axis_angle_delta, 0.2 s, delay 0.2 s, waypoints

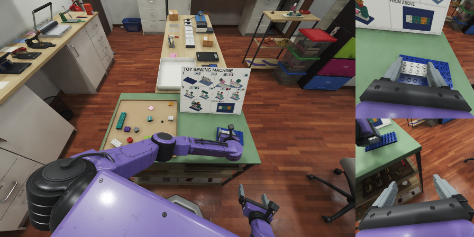R 335 -260 799, 82 0 -57, 0 -100 0, 94. L 610 -81 812, 82 15 -56, 18 -98 0, 63. Base. Head 23 54. Camera 117 28 1512, 54 23 -81, 39 -92 0

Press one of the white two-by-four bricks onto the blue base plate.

right position: 0.0 0.0 0.0; rotation: 0.54 -0.84 -0.09 0.2
left position: 0.0 0.0 -1.9; rotation: -0.28 -0.64 -0.71 0.7; gripper: 5.3
base: 0.0 0.0 0.0
head: -0.3 -0.2
